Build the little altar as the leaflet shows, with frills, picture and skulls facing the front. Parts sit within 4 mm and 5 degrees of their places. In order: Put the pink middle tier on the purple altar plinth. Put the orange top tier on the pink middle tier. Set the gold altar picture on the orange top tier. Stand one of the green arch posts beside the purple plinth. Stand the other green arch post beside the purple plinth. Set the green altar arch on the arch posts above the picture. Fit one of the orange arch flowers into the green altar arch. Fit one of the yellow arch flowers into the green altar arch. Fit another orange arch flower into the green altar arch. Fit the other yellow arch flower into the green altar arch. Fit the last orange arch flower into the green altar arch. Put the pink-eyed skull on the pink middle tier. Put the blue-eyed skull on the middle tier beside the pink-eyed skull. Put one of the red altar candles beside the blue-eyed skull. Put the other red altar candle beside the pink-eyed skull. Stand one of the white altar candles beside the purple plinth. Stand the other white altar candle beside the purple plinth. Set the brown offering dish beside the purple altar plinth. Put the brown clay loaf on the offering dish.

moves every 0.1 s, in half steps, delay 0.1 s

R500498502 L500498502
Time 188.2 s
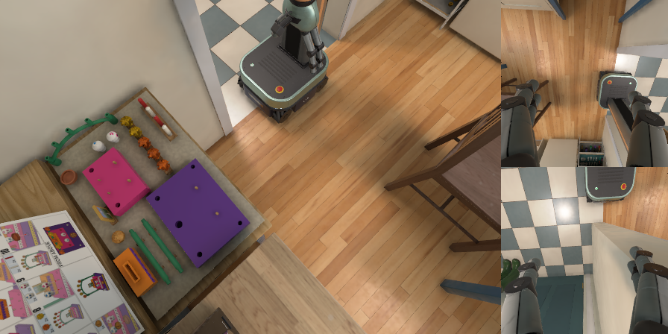C572 R407639486500600500566500425126t500425646i512574647m488574647e463607536 L520640368500600500433500575126t500575645i512426647m488426647e584589415

R513510513500498496500 L503514516498508498500
R532528528502496492500 L508538536496522496500
R550546543503494488500 L515562557492538494500
R563556555505492484500 L522576571490548493500
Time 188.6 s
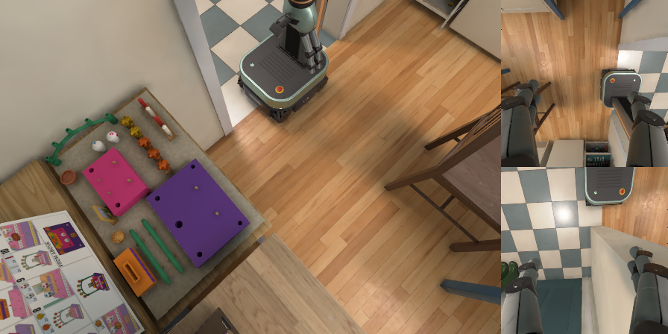C572 R411643489504600501568498427126t500425646i512574647m488574647e465607539 L521646372502600498441502581126t500575645i512426647m488426647e584591418

R569560560505492482500 L526586573490552493500
R571562562505492480500 L530590569489554491500
R573558560505492480500 L533594560491552490500
R573552560505492482500 L537596554493550488500
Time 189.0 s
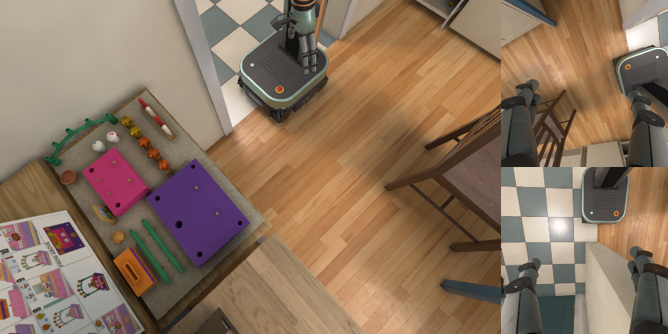C572 R426656501517598505571491430126t500425646i512574647m488574647e473608550 L527664386505599490475511596126t500575645i512426647m488426647e587598437

R577548562503494482500 L539598550495550488500
R582544566503494480500 L541602548497548486500
R582538568503494480500 L538600544499546488500
R582534568505494480500 L536602544501544488500
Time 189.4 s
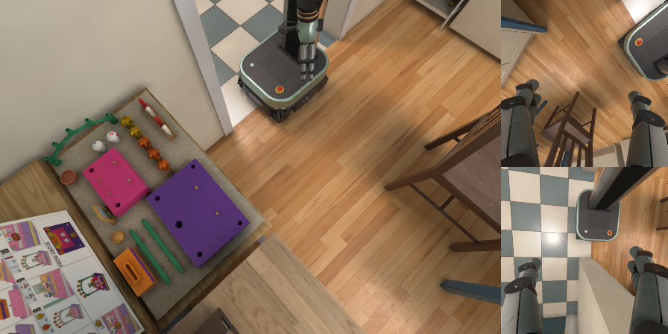C572 R442666513530595509573483434126t500425646i512574647m488574647e482607561 L535685395510598485510514598126t500575645i512426647m488426647e586601452

R582532568505494480500 L536602544501542490500
R584528568503496480500 L534602544504540492500
R586522570503496480500 L534600546506538494500
R586516570503498480500 L533600548508536494500
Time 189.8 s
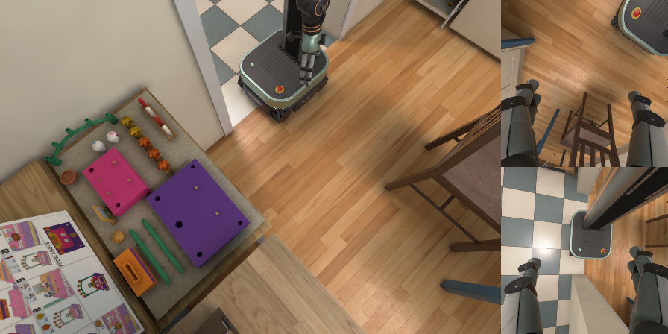C572 R460672527542590512572475436126t500425646i512574647m488574647e490603572 L542706404512598484540510591126t500575645i512426647m488426647e582603460

R584510568503498480500 L533596550510534493500
R588508569503498478500 L531596556512534495500
R584502568503498480500 L531588558510532497500
R580498566503498480500 L531582560510528499500
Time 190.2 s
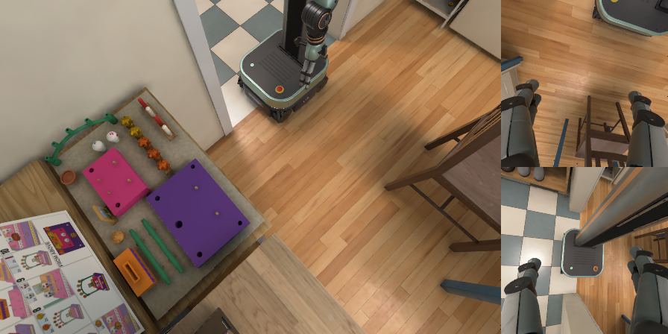C572 R478674541555582515569465436126t500425646i512574647m488574647e498596582 L549726415512598488561502579126t500575645i512426647m488426647e574606460

R579494564503500480500 L531572558510524499500
R581492564503500480500 L529556555510520499500
R579490564503500482500 L522538545508516500500
R567490555503500484500 L513518523
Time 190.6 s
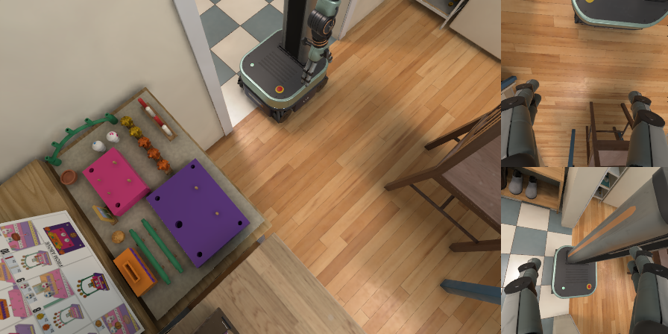C572 R495673554565574516564457436126t500425646i512574647m488574647e504588591 L555740427511599492574497568126t500575645i512426647m488426647e564608455

R546492538501500488500 L504504506502502500500
R521496517
hold
hold
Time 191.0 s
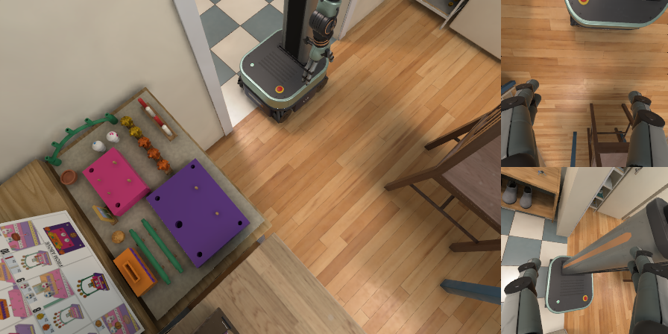C572 R503671561570569517561454436126t500425646i512574647m488574647e507583596 L556742428511599493575497566126t500575645i512426647m488426647e561608453

L500500500
hold
hold
B501501500
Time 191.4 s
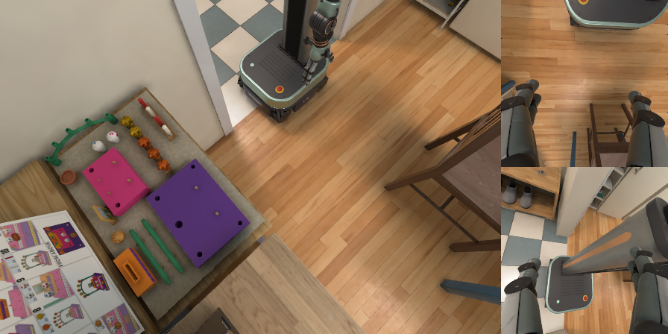C572 R503671560570569517561454436126t500425646i512574647m488574647e507583596 L556742428511599493575496566126t500575645i512426647m488426647e561608453

B503505500
B508512500
B513520500
R502498494502500500500 B518527500
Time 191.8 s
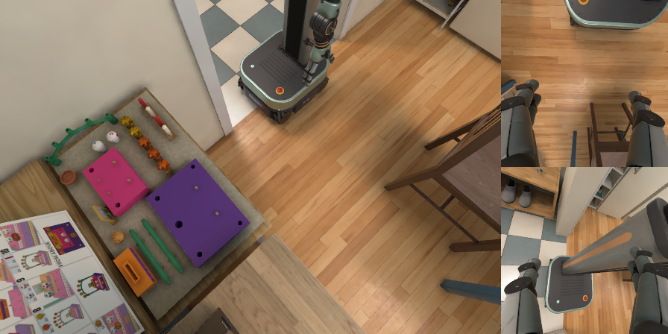C572 R504672558570569516561453436126t500425646i512574647m488574647e507583593 L556741425511599493575497566126t500575645i512426647m488426647e561608451

B521533500
B525539501
B529544501
B532549500
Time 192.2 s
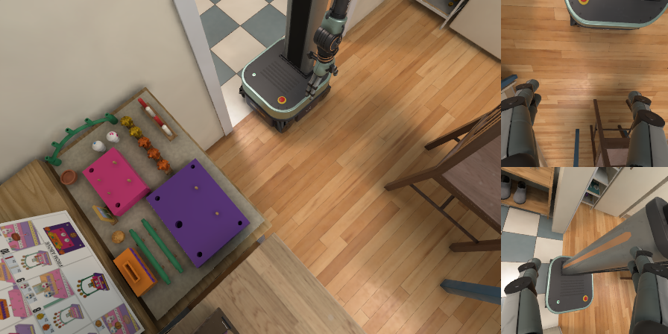C572 R506671540570569517561454435126t500425646i512574647m488574647e510583578 L559742408511599493575497566126t500575645i512426647m488426647e564608435

B535552500
B537557500
B539559501
B540562500
